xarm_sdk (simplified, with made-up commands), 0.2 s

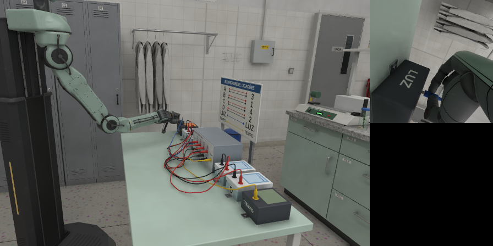R 535 659 87, 75 58 -32, -61 80 4, 0, tips 19 44 129, 26 66 132, 8 55 75, -13 52 68. Base. Camera 874 -1022 528, -18 95 -25, 98 20 3
arm.set_servo_cartesian([534.8, 659.4, 87.3, 173.6, 71.1, -148.8])
arm.set_gripper_position(0)
arm.move_thumb(19.1, 43.5, 128.6)
arm.move_index(25.6, 66.2, 132.1)
arm.move_middle(8.3, 54.6, 75.4)
arm.move_ring(-13.4, 52.0, 67.6)
base.move(0.0, 0.0, 0.0)

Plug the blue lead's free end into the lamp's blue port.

arm.set_servo_cartesian([536.6, 658.1, 82.1, 173.8, 71.1, -148.6])
arm.move_thumb(24.3, 60.3, 119.8)
arm.move_index(27.6, 49.7, 121.7)
arm.move_middle(8.3, 54.6, 74.9)
arm.move_ring(-13.4, 52.0, 67.7)
